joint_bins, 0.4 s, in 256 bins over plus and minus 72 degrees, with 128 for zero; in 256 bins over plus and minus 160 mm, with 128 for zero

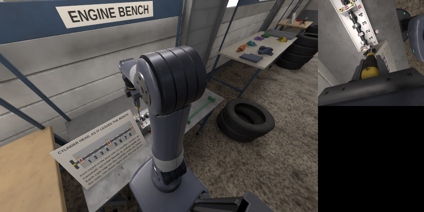R joints 12 12 94 0 74 85, 414 -77 325, 0 0 -100, -99 14 0, 32. Torso joints 574. Base. Head -40 48. Camera 1 102 778, 51 -43 -74, -65 -76 0

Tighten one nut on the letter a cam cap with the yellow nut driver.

128 128 128 127 128 219 0 128 128 128 128 128 128
